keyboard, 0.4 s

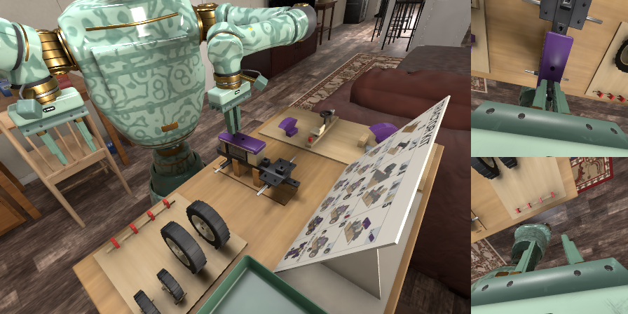R -365 267 402, 1 100 0, -77 0 -64, 47. L -36 333 558, 0 100 -1, -65 -1 -76, 12. Base. Camera 498, -6 61 79, 100 9 0

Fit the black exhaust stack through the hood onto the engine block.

L> a1 z13
